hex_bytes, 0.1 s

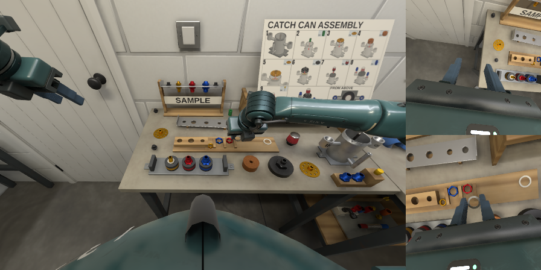R 129 393 379, -2 90 43, 100 -1 7, 27. L -347 209 332, 4 87 49, 100 1 -10, 50. Base. Head 0 46. Camera 471, 0 72 70, 100 0 0

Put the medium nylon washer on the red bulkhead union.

7C26E57A980D8017E0CEF8008008008008008008BB800800800800800
